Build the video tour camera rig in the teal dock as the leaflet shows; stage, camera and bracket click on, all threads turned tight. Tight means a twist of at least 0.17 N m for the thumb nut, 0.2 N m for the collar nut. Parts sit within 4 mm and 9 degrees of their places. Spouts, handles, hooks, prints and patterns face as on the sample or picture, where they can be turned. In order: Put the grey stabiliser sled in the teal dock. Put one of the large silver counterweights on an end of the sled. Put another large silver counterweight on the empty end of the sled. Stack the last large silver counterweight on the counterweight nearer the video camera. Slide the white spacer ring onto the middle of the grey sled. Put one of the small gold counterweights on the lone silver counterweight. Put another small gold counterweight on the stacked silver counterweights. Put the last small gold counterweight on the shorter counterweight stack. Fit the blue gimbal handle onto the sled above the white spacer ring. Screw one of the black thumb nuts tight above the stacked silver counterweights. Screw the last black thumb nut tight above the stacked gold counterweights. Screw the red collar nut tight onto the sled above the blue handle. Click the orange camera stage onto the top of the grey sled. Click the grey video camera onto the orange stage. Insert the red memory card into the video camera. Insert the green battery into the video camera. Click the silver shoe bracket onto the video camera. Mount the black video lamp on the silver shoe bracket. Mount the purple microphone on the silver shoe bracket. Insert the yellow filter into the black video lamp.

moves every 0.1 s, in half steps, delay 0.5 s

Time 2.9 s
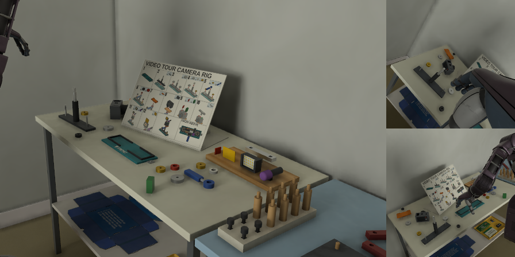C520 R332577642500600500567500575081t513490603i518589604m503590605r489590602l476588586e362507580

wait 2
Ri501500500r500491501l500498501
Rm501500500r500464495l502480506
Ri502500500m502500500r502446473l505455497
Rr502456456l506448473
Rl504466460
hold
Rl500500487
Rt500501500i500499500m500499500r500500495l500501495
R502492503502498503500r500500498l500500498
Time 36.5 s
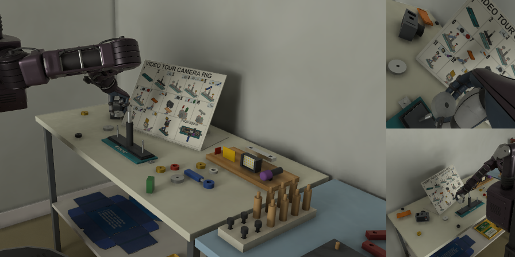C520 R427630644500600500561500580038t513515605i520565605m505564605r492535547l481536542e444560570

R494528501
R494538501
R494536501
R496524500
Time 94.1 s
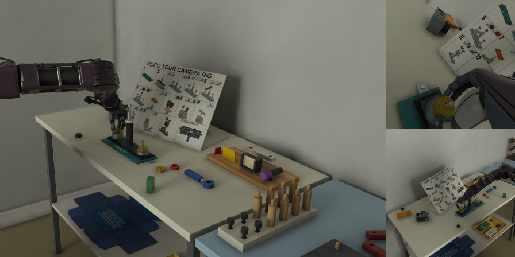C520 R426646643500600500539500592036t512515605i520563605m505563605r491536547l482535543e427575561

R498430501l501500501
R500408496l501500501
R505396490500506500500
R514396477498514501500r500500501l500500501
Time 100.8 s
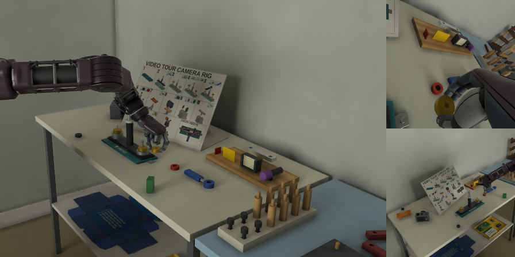C520 R466640588500600500597500477027t512519604i520559605m506559605r492535547l482535543e437567532

R476508531500482500500
R489506513
hold
hold
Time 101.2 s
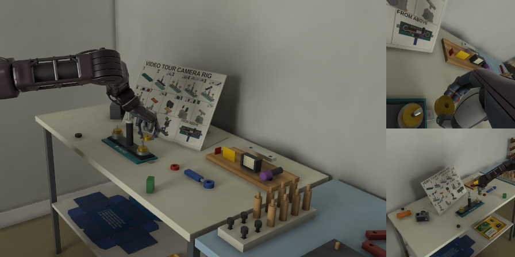C520 R458636602500600500600500502027t512519605i520559605m505558605r492536547l482535543e435563538

R497498499
R497500499
R496506498
R497514495
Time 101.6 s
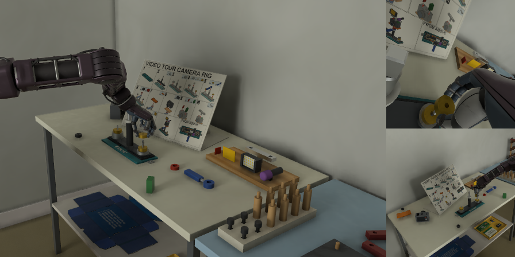C520 R454637607500600499599500513027t512519605i520559605m505558605r492536547l482535543e434564542

R497516495
R498514497
R497508499
hold
hold
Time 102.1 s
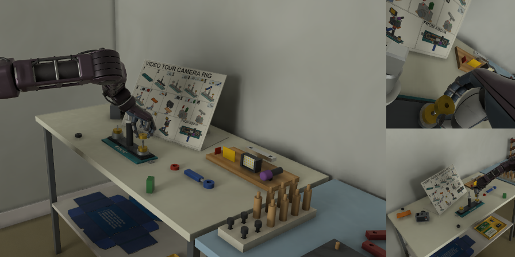C520 R454638607500600499599500513027t512519605i520559605m505558605r492536547l482535543e434564542

hold
R497512499
R497526499
R497530499
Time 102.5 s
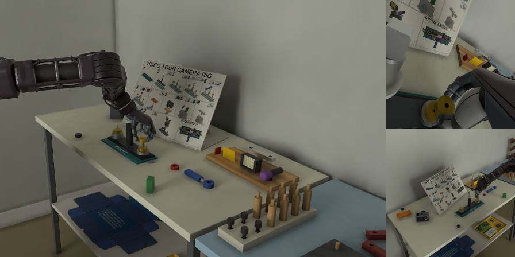C520 R454641606500600499599500513027t512519605i520559605m505558605r492536547l482535543e435566543

R498520501
R497510499
hold
hold
hold
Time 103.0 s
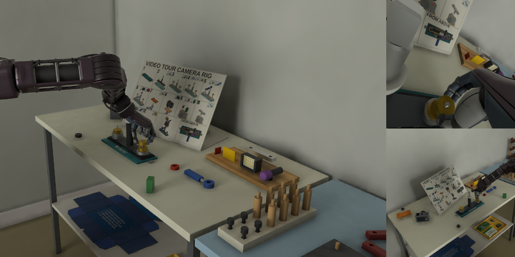C520 R454644606500600499599500512027t512519605i520559605m505558605r492536547l482535543e434567543

Rt500508498i500496499m500497499
Rt500499500i500499500m500499500
Rt500498500i500502500m500502500
Rt500496500i500504500m500504500
